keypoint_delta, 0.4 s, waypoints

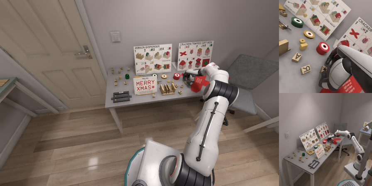R 492 703 728, -1 100 1, -25 -1 97, 18, tips 25 39 155, 24 94 157, 9 62 105, -14 57 94, -30 56 85. Base. Camera 722, 0 77 64, 100 0 0

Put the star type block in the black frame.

R500505500498501504501501496t500500500i499500500m500500500r500499500l500500499 B500500500
